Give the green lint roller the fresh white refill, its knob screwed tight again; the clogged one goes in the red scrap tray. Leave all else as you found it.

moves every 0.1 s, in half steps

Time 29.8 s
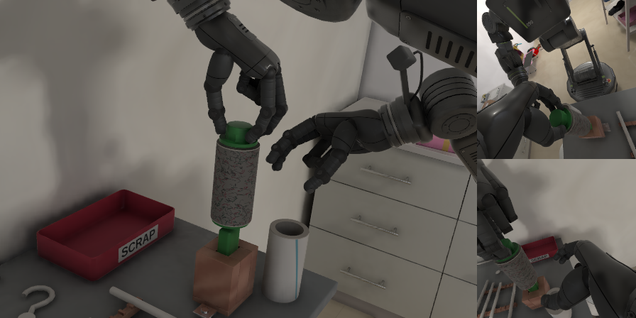C523 R530576426435567464452500587069t515505625i524589626m506589625r490540566l478539560e631589452 L509558414499600500401499513026t512475624i524436625m506432625r490457556l478458551e516499353

L500498498500382500500t502484496i498507498m500510497
L500498498502384500500t502482496i498509497m499512496
L498500498502386500500t502482495e489464392
L496500498502386500500i498510497
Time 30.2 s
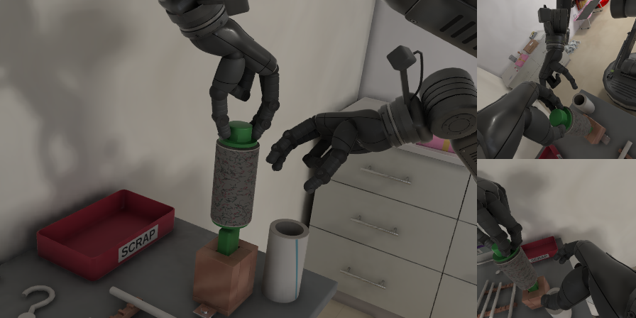C523 R530575426435567464452500587069t515505625i524589626m506589625r490540566l478539560e631588452 L509558414500600499422499437026t512474624i524435625m506432626r490457556l478458551e512492332

L496498498502388502500e519440426
L496498498502400502500e530434454
L498498500502420502500
L498498500500454502500e526456498
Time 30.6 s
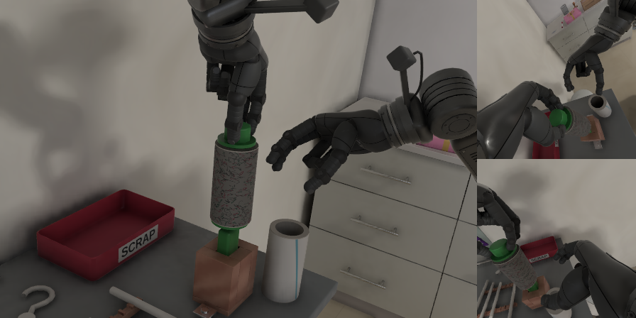C523 R530576426435567464452500587069t515505625i524589626m506589625r490540566l478539560e631588452 L509558414501600500479500402026t512475624i524436625m506432626r490457556l478458551e517480322

L498498500500482502500
hold
hold
Lt501481495i499509497
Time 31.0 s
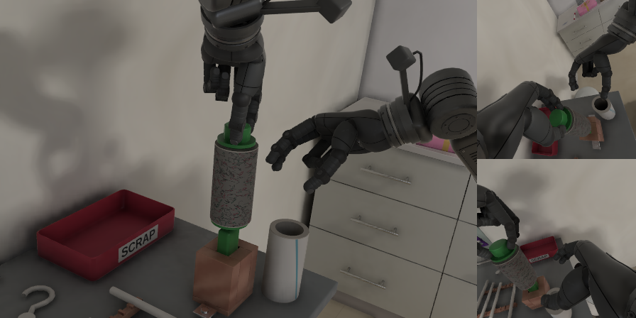C523 R530576426435567464452500587069t515505625i524589626m506589625r490540566l478539560e631588452 L509558414501600500487500401026t512475624i524436625m506433626r490457556l478458551e518477322

L502498500500500500500
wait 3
L502498500500500500500
Lt500481495
hold
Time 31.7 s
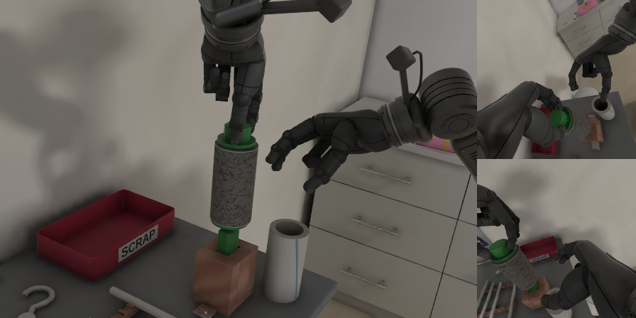C523 R530576426435567464452500587069t515505625i524589626m506589625r490540566l478539560e631588452 L509558415501600500488500401026t512475624i524437625m506433626r490457556l478458551e518477322

hold
L500498498500504502500t500487497i499506498m500508497
L498498498500510504500t500496499i500502499m500502499
L496498498500528502500t500501500i500499500m500499500
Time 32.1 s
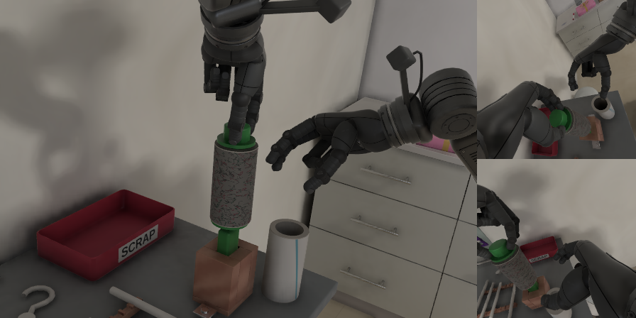C523 R530576426435567464452500587069t515505625i524589626m506589625r490540566l478539560e631588452 L509558414500600500485500401027t511476624i524436625m506432626r490457556l478458551e518478322

L498498500500548500500t500501500i500499500m500499500
L498500500500576500500t499501500i500498500m500498500
L500498500500598500500t499502500i500498500m500497500
L500498498500610500500t500505500i500492500m500494500r500501502l500501501
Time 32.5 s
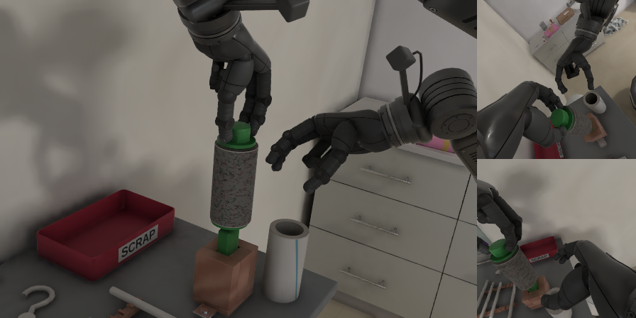C523 R529576426435567464452500588069t515505625i524589626m506589625r490540566l478539560e631588452 L508558414499600500442499418032t512478624i525433625m506430626r490457556l478458551e511491324

L504498500500614500500t502504500i499492500m500494500r500502504l500501504
L506498500500612500500t502501500m500497499r500503505l500501503
L506498500498612500500t502499500i499498500r500501506l501501505
L504498498498610500500l500500503
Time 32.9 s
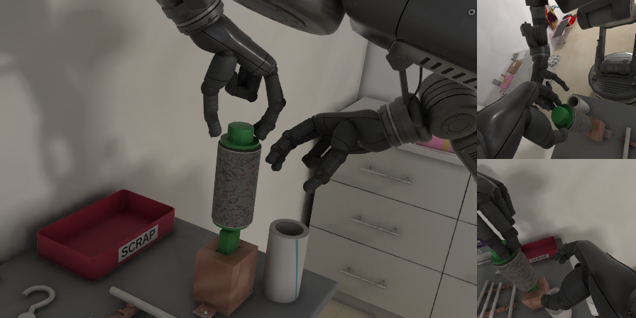C523 R530576426435567464452500588069t515505625i524589626m506589625r490540566l478539560e631588452 L508558414499600501402499482041t514481624i524425625m506425625r490460561l478460555e511501343

L502498500498612500500r500500504l500500503
L502498500498604500500t501500500e547514598
L504498500498592500500r500500502l500500502e547498582
L504498498498588502500r500500501e555468569
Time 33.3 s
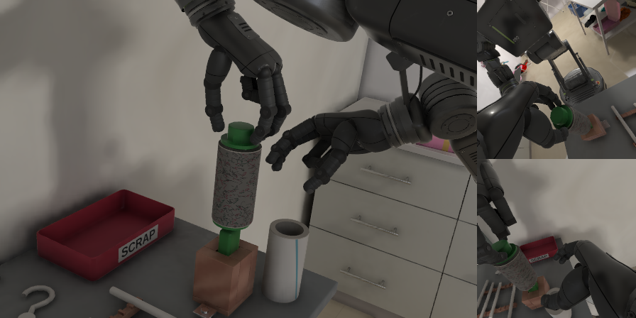C523 R530576426435567464452500587069t515505625i524589626m506589625r490540566l478539560e631589452 L509558415501600501414500551041t515481624i523425625m506425625r490460565l478460558e520504361

L502498498500596502500e557456559
L500496498500600502500l501501501
L502498496498606500500e520476514
Re502500500 L502498498498608500500e504478492
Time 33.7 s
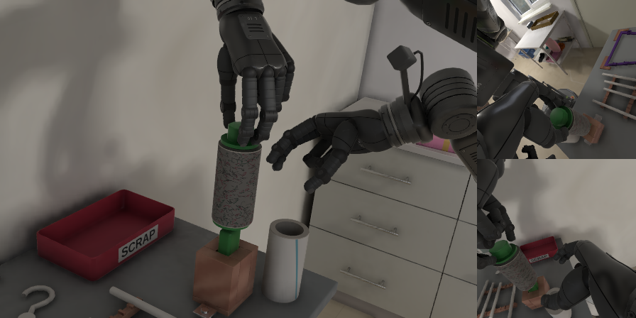C523 R530576426435567464452500587069t515505625i524589626m506589625r490540566l478539560e631588452 L509558415500600500465500594041t515481624i523425625m506425625r490460566l479461559e528497369

L500498498500612500500
L500500498500612500500
L500494498500612500500
L502496498500610500500
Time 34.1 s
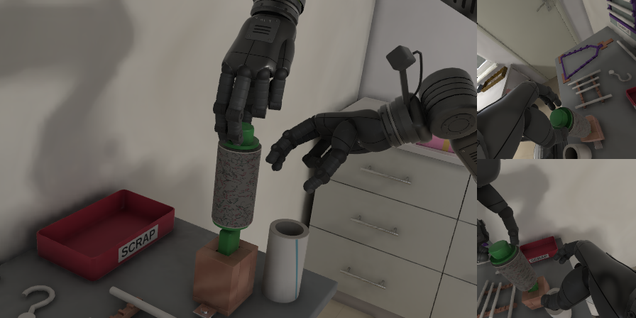C523 R530576426435567464452500587069t515505625i524589626m506589625r490540566l478539560e631588452 L509557415500600500541500591041t515481624i523425625m506425625r490460566l479461560e527489363

L502498498500610500500
L502498498500612500500
L502498498500612500500e463488418
L502498498500610500500
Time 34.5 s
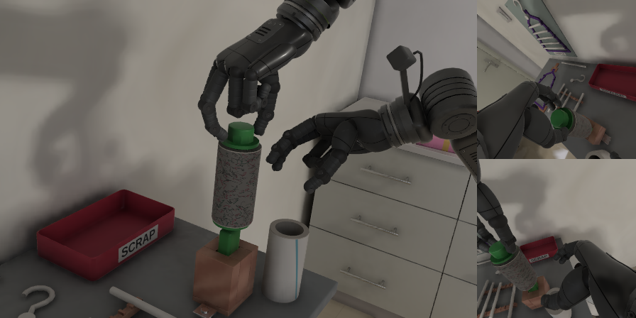C523 R530576426435567464452500587069t515505625i524589626m506589625r490540566l478539560e631588452 L509557415500600500593500536041t515481624i523425625m506425625r490460566l479461560e522483350

L500500498500608500500
L500498498500610500500
L502496498500610500500
L502496498500606500500e473522404
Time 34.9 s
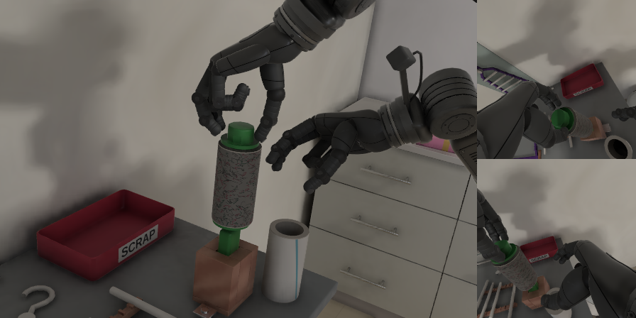C523 R530576426435567464452500587069t515505625i524589626m506589625r490540566l478539560e631589452 L509557415500600499592500461041t515481624i523425625m506425625r490460566l479461560e515485331

L500498498500592500500
L500498498502570500500
L500498500502538500500
hold
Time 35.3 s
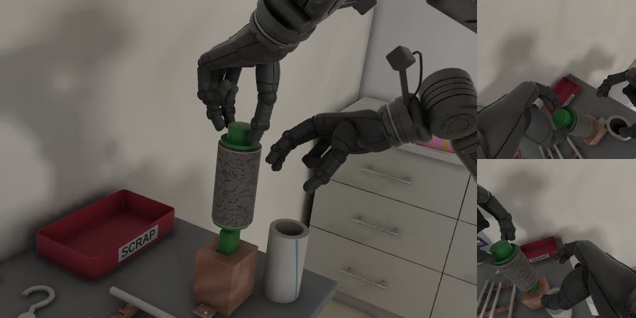C523 R529576426435567464452500587069t515505625i524589626m506589625r490540566l478539560e631589452 L509557414500600500562500422041t515481624i523425625m506425625r490460566l479461560e512489319

L502498500500502500500
hold
hold
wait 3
L504500500
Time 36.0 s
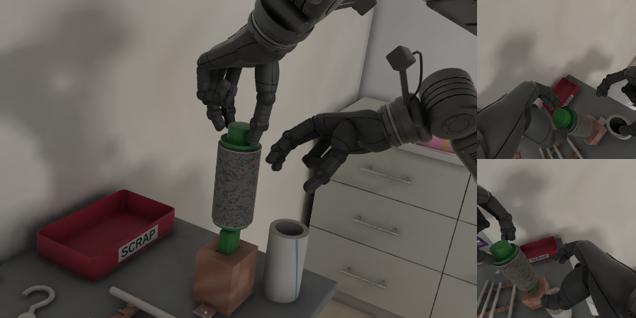C523 R530576426435567464452500587069t515505625i524589626m506589625r490540566l478539560e631589452 L509557414500600500561500421041t515481624i523425625m506425625r490460566l479461560e511489319

hold
hold
hold
Lt500496500i500503500m500503500
Lt500495500i500504500m500504500
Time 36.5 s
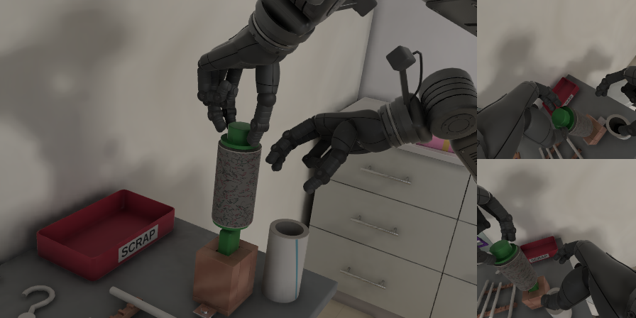C523 R530576426435567464452500587069t515505625i524589626m506589625r490540566l478539560e631589452 L509558414500600500562500421037t515479624i523427625m506427625r490460566l479461560e511490319

Li500504500m500504500
Lt500496500i500504500m500504500
Lt500496500i500504500m500504500
Lt500501500i500504500m500504500
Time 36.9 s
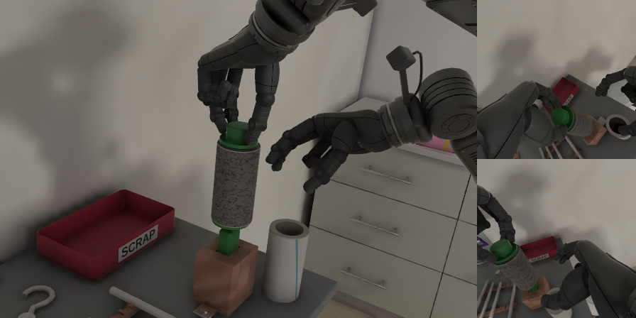C523 R530576426435567464452500587069t515505625i524589626m506589625r490540566l478539560e631589452 L509558414500600500562500421030t515476625i524431625m506432625r490460566l479461560e511490319

Li500499500m500504500
Lt501493499i500501500m500501500
Lt501483497i499505499m500503499r500500497l500500498
Lt502481495i499507498m500505498
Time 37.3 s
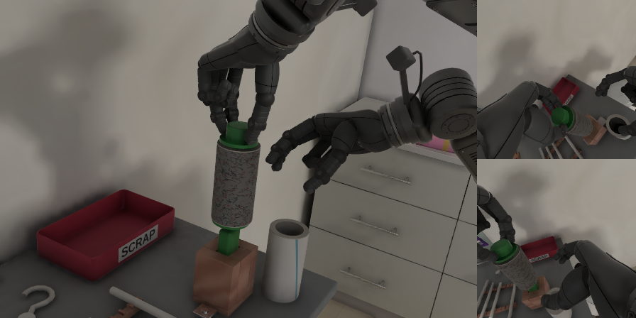C523 R530576426435567464452500587069t515505625i524589626m506589625r490540566l478539560e631589452 L509558414500600500562500421028t515474624i523431625m506432625r490460564l479461558e511490319

L502498500500494500500t501487497r500500497l501500497
L502498500500474500500t501486496i499509498m500508497r500500497
L502496500498448500500r500500497l501499498
L502496500498418500500t502485496r500500497l500500498e521468570
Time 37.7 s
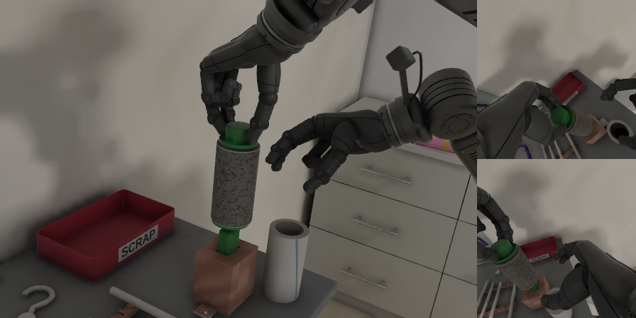C523 R529576426435567464452500587069t515505625i524589626m506589625r490540566l478539560e631589452 L509558414500600500579500438027t514474624i524432625m507433625r490460561l479460556e512488322

L502496502500398500500t503484496r500500497l500500498
L502496502500390500500t503481495i499509498m499508497l500500498
L502496502500388500500t503479495i499510498m499509497r500499497l500499498
L502496500500388500500t503479494l500499498e535498598
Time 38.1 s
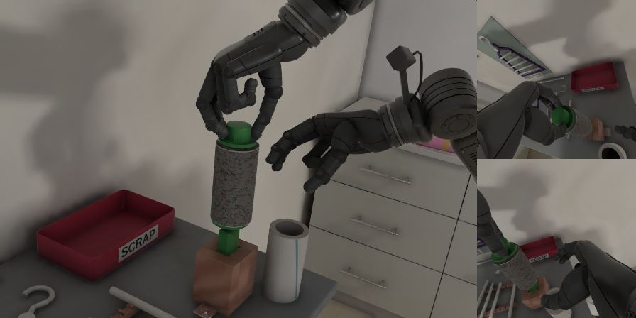C523 R530576426435567464452500588069t515505625i524589626m506589625r490540566l478539560e631589452 L509557415501600500600499508027t514474624i524432626m506433625r490459558l479460553e518484341

L502498500500386500500t503480494
L502498498500386500500i498511497r499499499l500499499
L502498498498388500500
L502498498498388500500
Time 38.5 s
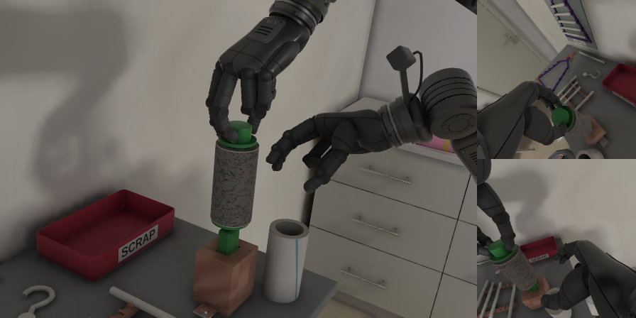C523 R530576426435567464452500588069t515505625i524589626m506589625r490540566l478539560e631589452 L509557415500600500565500576027t514474624i524432626m506433625r490458557l478459552e524487357

L502498500500390500500r500498499l500499499
L500498498500388500500
L500498498500388500500e516534540
Re500498500 L500498496500390500500e520514534
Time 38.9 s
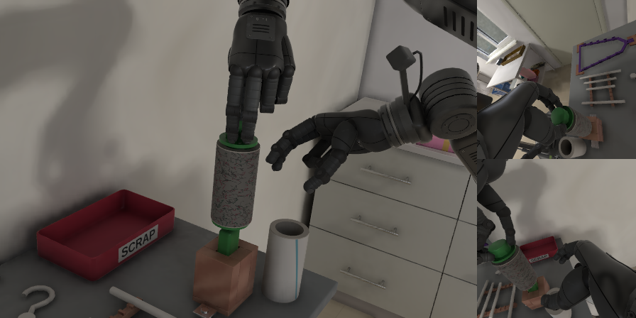C523 R530576426435567464452500587069t515505625i524589626m506589625r490540566l478539560e631589452 L509557415501600500492500600027t514474624i524432625m506433625r490457556l478458551e526496367

L500496498502388502500e518508524
L500496498502390502500
L500498498502390500500e468528478
L500498496502390498500
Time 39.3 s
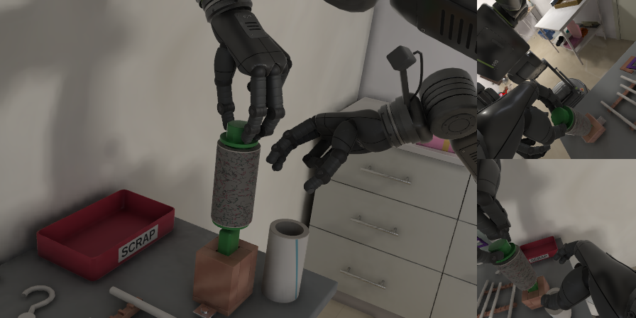C523 R530576426435567464452500587069t515505625i524589626m506589625r490540566l478539560e631589452 L509557415500600500425500567027t514474624i524432625m506433625r490457556l478458551e526498368

L500498496502388500500e445510431
L500498496500388500500
L502498498500388500500
L502496498502386500500
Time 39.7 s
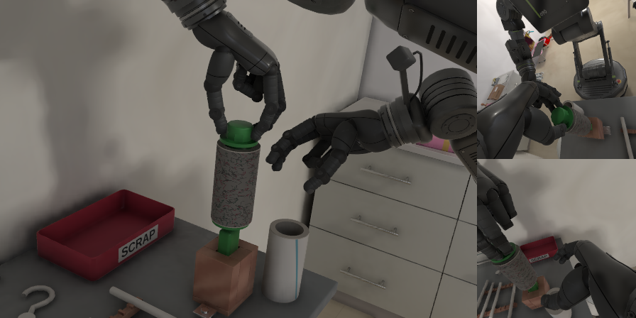C523 R530576426435567464452500587069t515505625i524589626m506589625r490540566l478539560e631589452 L509557415500600499400500495026t514474624i524432625m506433625r490457556l478458551e516498352

L502496498502388500500
L502496498502388500500e481466386
L502498498502388502500e489468394
L502498498502390502500e499468402
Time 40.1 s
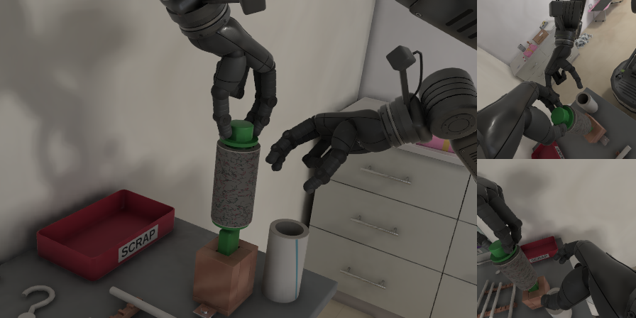C523 R530576426435567464452500587069t515505625i524589626m506589625r490540566l478539560e631589452 L509557414500600499432499427026t514474624i524432625m506433625r490457556l478458551e512491331

L502496498502396502500e511458426
L504496500502410500500
L504496502502426500500
L502496502502456500500
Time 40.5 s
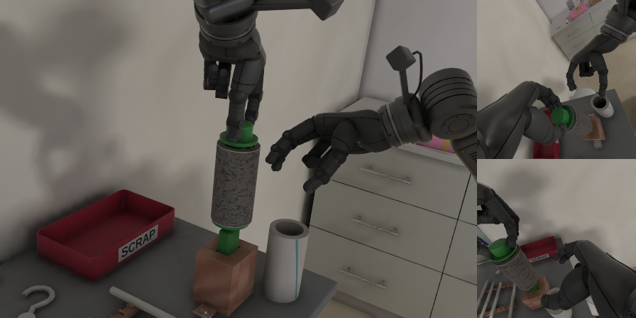C523 R530576426435567464452500587069t515505625i524589626m506589625r490540566l478539560e631588452 L509557414500600500484500401027t514474624i524432626m506433625r490457556l478458551e516480321

L502496500
hold
L502496498500500500500
Lt504480495
